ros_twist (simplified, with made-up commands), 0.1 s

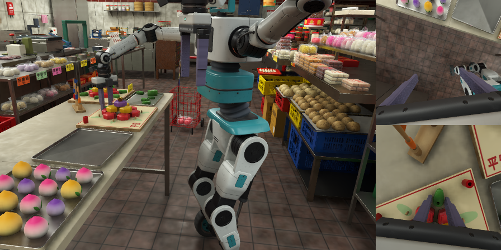R 543 -347 32, 0 0 -100, -82 -58 0, 39. L 326 407 323, 0 0 -100, 0 -100 0, 128. Base. Camera 582 1174 467, -29 -90 -34, -95 30 2

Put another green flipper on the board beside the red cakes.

right_twist: {linear: {x: -0.003, y: -0.004, z: 0.065}, angular: {x: 0.00, y: -0.01, z: 0.04}}
right_gripper: {position: 0.039}
left_twist: {linear: {x: 0.000, y: 0.000, z: 0.000}, angular: {x: 0.00, y: 0.00, z: 0.00}}
left_gripper: {position: 0.128}
cmd_vel: {linear: {x: 0.000, y: 0.000}, angular: {z: 0.00}}
